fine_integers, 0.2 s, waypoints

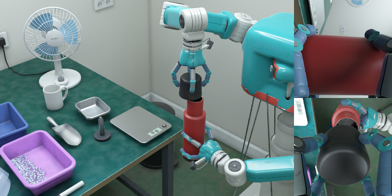R 492 -151 1091, -1 0 -100, 70 72 -1, 65, tips 0 -38 122, 39 0 123, 0 40 123, -40 0 123. L 472 -152 858, -15 -99 3, 76 -9 65, 87, tips 0 49 124, 57 0 124, 0 -51 124, -60 0 124. Camera 1322 536 1718, -57 -62 -54, -72 69 -2
49209,-15126,109109,-11768,-29088,62,6522,0,-3828,12237,3907,0,12268,0,4034,12263,-3986,0,12255,47183,-15198,85828,14932,5576,-8014,8711,0,4942,12365,5734,0,12399,0,-5108,12369,-6013,0,12366

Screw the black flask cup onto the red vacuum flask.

48769,-14431,109109,-11813,-29039,32,5151,0,-736,10902,-694,400,9866,-200,-862,9566,712,400,9757,47192,-15189,85926,14944,5577,-8009,7204,0,1795,11697,739,1200,11498,0,-993,11463,-1211,1200,11767
